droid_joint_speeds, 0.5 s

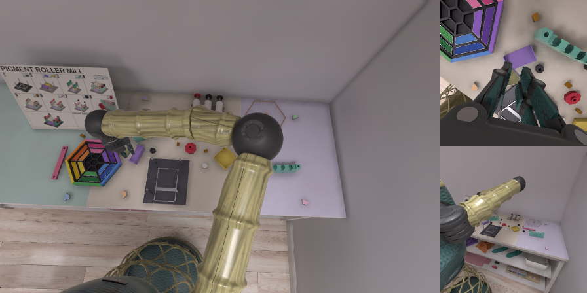R joints 103 10 69 105 -82 -69 52, 605 169 137, 0 0 -100, 63 -77 0, 18. Torso joints 686. Base. Camera 364 -211 1000, 36 2 -93, 18 -98 5

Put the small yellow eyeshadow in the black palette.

[-0.07, -0.42, 0.05, -0.25, 0.02, -0.01, 0.19, 0.93, 0.001, 0.000, 0.000, 0.000]
